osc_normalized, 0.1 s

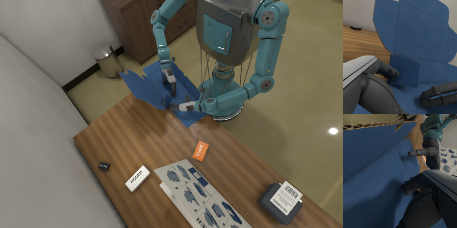R 477 -72 12, 41 -3 -91, 16 99 4, 96, tips 13 -19 120, 20 109 123, 4 106 125. L 501 56 38, -16 -86 -48, -98 19 -1, 96, tips 15 12 123, 20 -105 124, 4 -106 126. Base. Camera 821 547 960, -21 -43 -88, -74 66 -14

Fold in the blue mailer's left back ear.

[0.000, 0.000, 0.000, 0.000, 0.000, 0.000, -1.00, 0.007, 0.008, -0.002, 0.000, 0.000, 0.000, 0.000, 0.000, 0.000, 0.005, 0.093, 0.014, 0.004, -0.028, 0.055, -1.00, 0.000, 0.000, 0.000, 0.000, 0.000, 0.000, 0.000, 0.000, 0.000, 0.000, 0.000, 0.000]
